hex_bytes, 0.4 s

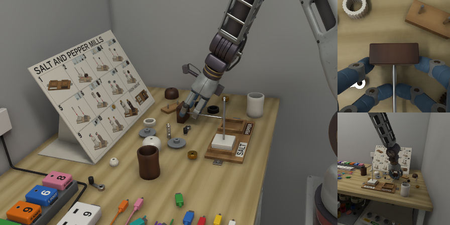R 46 492 1003, -41 89 19, 41 0 91, 49, tips 19 -32 146, 18 34 146, -18 9 141, -18 -8 140. Base. Camera 1376, -2 44 90, 100 6 0

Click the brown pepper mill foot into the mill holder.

8337F17018267497F3BA67F47F380080081980D80081E8088007EA80F800800800
